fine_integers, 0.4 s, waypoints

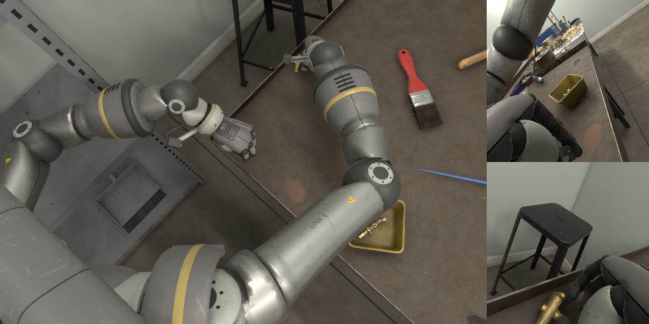R 792 -345 18, 6 30 -95, 98 -19 0, 11, tips 14 23 90, 14 56 92, 5 36 63, -8 34 56, -18 33 51. L 492 -206 121, -16 -15 -98, 44 88 -20, 0, tips 8 -40 102, 16 -36 103, 6 -38 53, -9 -36 47, -18 -35 43. Camera 240 -333 875, 30 17 -94, -1 -98 -18
79195,-34519,1754,-22549,-18622,-3601,1059,1406,2311,9014,1447,5613,9154,533,3646,6281,-811,3396,5591,-1798,3273,5052,49247,-20624,12050,-7045,-29238,2742,0,766,-3993,10216,1601,-3644,10310,563,-3785,5279,-859,-3575,4715,-1824,-3465,4313

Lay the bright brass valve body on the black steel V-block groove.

79301,-34393,-409,-22427,-18753,-3578,1047,1402,2315,9002,1438,5571,9156,527,3592,6229,-811,3397,5600,-1786,3274,5058,49258,-20596,12061,-7046,-29240,2744,27,1384,-5015,9788,1643,-2639,9769,564,-3787,5271,-903,-3615,4744,-1791,-3446,4378
